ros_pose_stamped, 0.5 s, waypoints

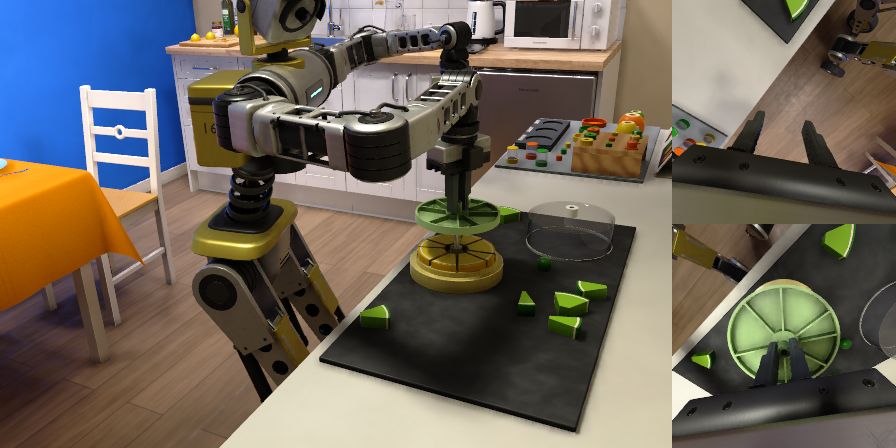R 396 -97 969, 0 0 -100, 66 75 0, 15. L 344 370 996, 0 0 -100, -98 -21 0, 53. Base. Camera 480 -1226 1411, -25 89 -39, 97 25 -5
right_pose: {position: {x: 0.3962, y: -0.0966, z: 0.9691}, orientation: {x: 0.354, y: 0.935, z: 0.002, w: 0.002}}
right_gripper: {position: 0.0154}
left_pose: {position: {x: 0.3443, y: 0.3705, z: 0.9956}, orientation: {x: 0.778, y: -0.628, z: -0.002, w: 0.002}}
left_gripper: {position: 0.0527}
base: {forward: 0.0000, left: 0.0000, turn_left: 0.000}

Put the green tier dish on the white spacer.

right_pose: {position: {x: 0.3957, y: -0.0964, z: 0.9212}, orientation: {x: 0.354, y: 0.935, z: 0.001, w: 0.001}}
right_gripper: {position: 0.0000}
